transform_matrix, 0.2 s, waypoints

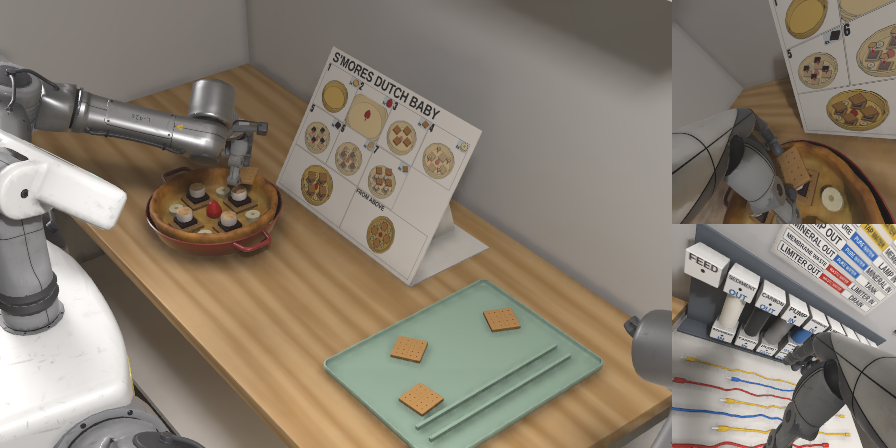R 713 -408 238, 0 0 -100, 97 -26 0, 104, tips 9 -10 133, 25 112 135, 7 113 135, -11 113 131. L 582 652 91, -1 0 -100, -61 -79 1, 28, tips 14 -19 123, 17 -80 123, 7 -47 72, -11 -45 64. Base. Camera -81 -942 1163, 39 72 -57, 87 -48 -1
right matrix: 0.257 0.966 -0.003 0.713 0.966 -0.257 0.002 -0.408 0.001 -0.003 -1.000 0.238; gripper: 0.104; thumb: 0.009 -0.010 0.133; index: 0.025 0.112 0.135; middle: 0.007 0.113 0.135; ring: -0.011 0.113 0.131
left matrix: 0.793 -0.609 -0.008 0.582 -0.609 -0.793 -0.001 0.652 -0.006 0.006 -1.000 0.091; gripper: 0.028; thumb: 0.014 -0.019 0.123; index: 0.017 -0.080 0.123; middle: 0.007 -0.047 0.072; ring: -0.011 -0.045 0.064
base: 0.000 0.000 0.000

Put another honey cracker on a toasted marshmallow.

right matrix: 0.257 0.966 -0.003 0.713 0.966 -0.257 0.003 -0.409 0.002 -0.004 -1.000 0.238
left matrix: 0.798 -0.603 0.003 0.579 -0.603 -0.798 0.002 0.665 0.001 -0.003 -1.000 0.072; gripper: 0.014; thumb: 0.014 -0.023 0.123; index: 0.017 -0.078 0.123; ring: -0.011 -0.044 0.064
